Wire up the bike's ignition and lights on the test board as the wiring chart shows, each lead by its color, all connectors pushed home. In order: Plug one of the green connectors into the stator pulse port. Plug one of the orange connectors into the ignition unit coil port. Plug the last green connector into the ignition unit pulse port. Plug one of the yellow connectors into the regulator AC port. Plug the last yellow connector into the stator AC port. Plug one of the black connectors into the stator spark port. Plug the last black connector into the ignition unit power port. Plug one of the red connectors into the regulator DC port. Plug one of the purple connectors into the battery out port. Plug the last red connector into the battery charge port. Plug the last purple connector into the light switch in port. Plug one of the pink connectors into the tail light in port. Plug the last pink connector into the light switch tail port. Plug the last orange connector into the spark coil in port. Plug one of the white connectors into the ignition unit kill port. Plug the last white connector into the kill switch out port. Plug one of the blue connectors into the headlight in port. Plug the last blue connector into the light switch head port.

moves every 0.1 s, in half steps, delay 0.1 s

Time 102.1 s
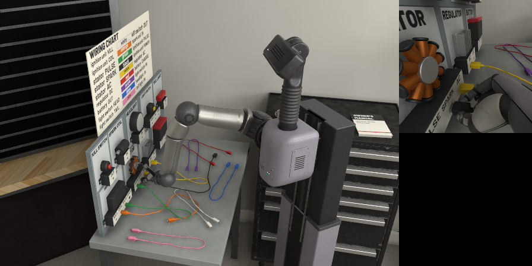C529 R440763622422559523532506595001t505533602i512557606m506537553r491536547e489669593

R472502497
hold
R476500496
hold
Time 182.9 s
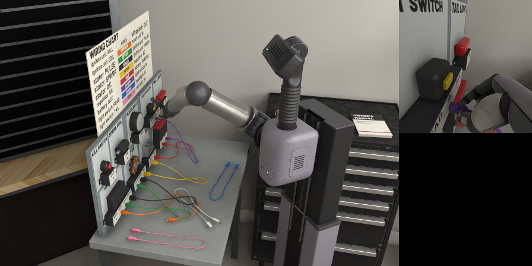C529 R454718681439575525538500592000t509532603i513550605m506538553r492536547e499648591

hold
hold
R485502495500500500500
R485500495
R482500496500502500500
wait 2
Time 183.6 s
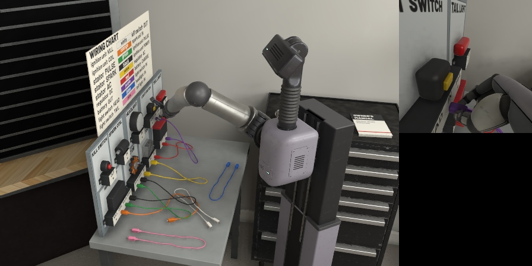C529 R454718681440575526540500592000t509532603i513550605m506538553r492536547e499648590

hold
hold
R478502495t510531482
R477502495
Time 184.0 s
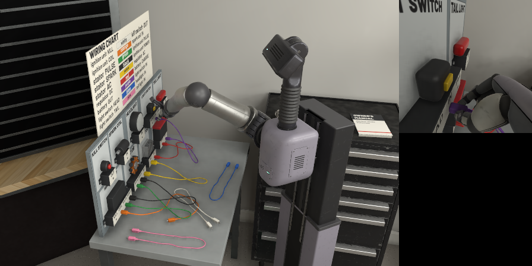C529 R453718681440575526540500592000t508532603i513550605m506538553r492536547e498649590

R473502493
R470502495
hold
Rt509530482
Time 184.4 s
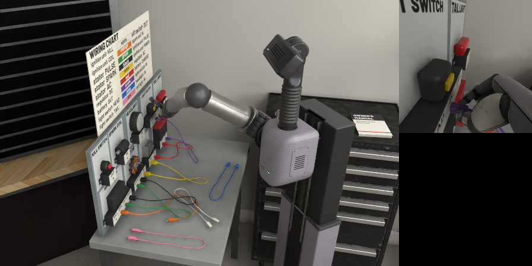C529 R453718681440576526541500591000t508533602i513551605m506538553r492536547e498649590

hold
hold
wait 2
R484502499
R492502499
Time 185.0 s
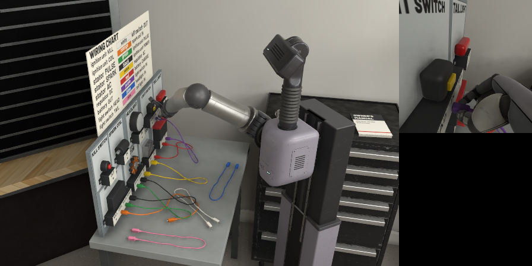C529 R452718681440576526541500591000t506535601i513552606m506538553r492536547e498650589

R497504501
R501502503
R504502501
R504502499
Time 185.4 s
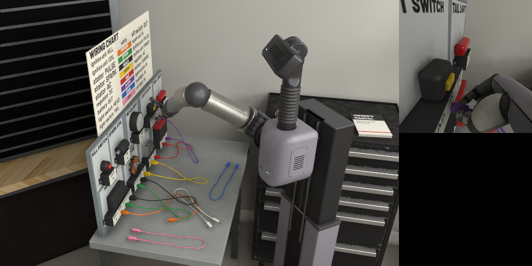C529 R453718681440575526540500592000t507534602i513552606m506538553r492536547e498648590

hold
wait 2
R504502499
R507502498
R509502499
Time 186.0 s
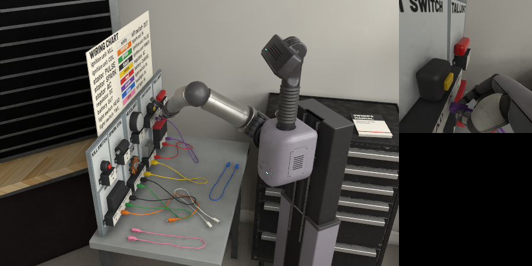C529 R453718681439575526539500592000t508533602i514551605m506538553r492536547e499648590

R509500497
R509500497
hold
Rt507531482
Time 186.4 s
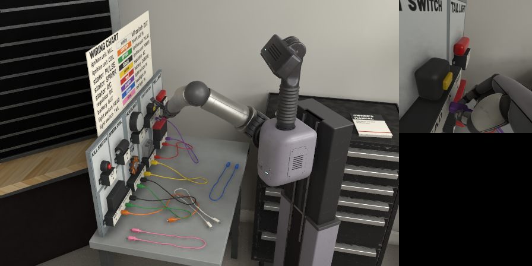C529 R454719681439575526539500592000t509533602i514551605m506538553r492536547e499647590

hold
hold
R507500498t504517493i503480492
R504500499t501500500i500501500
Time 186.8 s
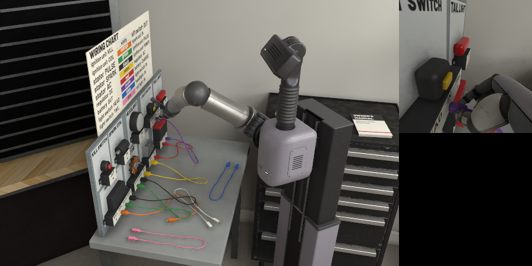C529 R454719681439575526539500592000t509533602i514550605m506538553r492536547e499647590

R503500499t500499500i500502500
R503496499t501498500i501503500
R509480497t500498500i500503500
R521462492500496500500t501491500i500507500m500499502r500499502
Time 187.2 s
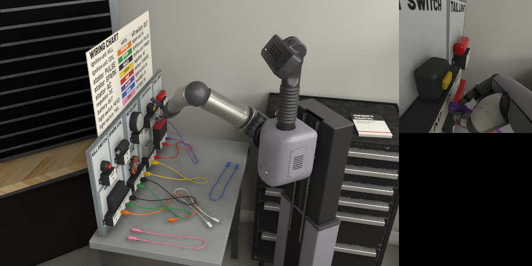C529 R454719681439575526539500592003t509530603i514554606m506538553r492536547e499647590

R535448482500482500500t503489501m500500505r500499504
R545452470500464500500t503491501i499504500m500500505r500499504
R541486452501444503500m500500505r500499505
R528528433502432507500m500500505r500499505e577426594
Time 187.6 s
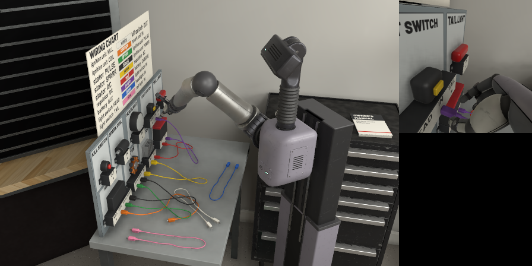C529 R459712678437575519529500596016t511520604i513560606m506537557r492535550e506639592

R509564406500430513500e542464585
R496584383499438516500m499500503e501500563
R488594368497448522500t501500501r500500501
R485598363496458526500
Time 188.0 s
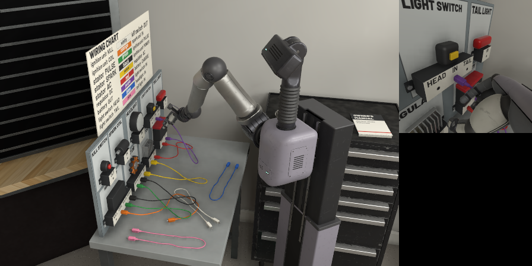C529 R460721664430571495493500600017t512519604i513560606m505537562r492534555e514630604

R485598363495468528500
R486596361495476530500
R487592357495486530500
R487586351493496529500e424604467
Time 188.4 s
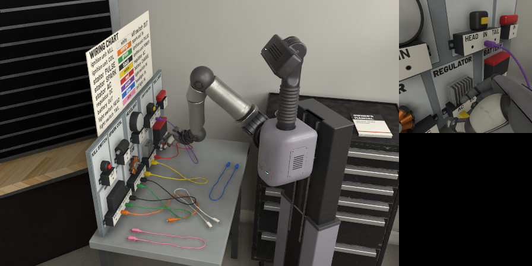C529 R457737641422560480476500597017t513519605i513560606m505537562r492534555e504640607

R487576345493504527500e436600444
R489566339494512525500
R491556331496520520500
R494548328497526516500
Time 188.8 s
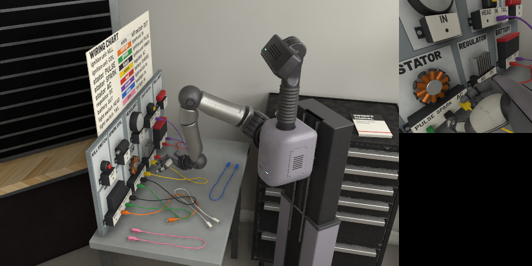C529 R455748617414547481478499598017t513519605i513560606m505537562r492534555e493656600

R493542326497528510500
R496536324499530504500
R494534324499528497500
R493530326499528491500
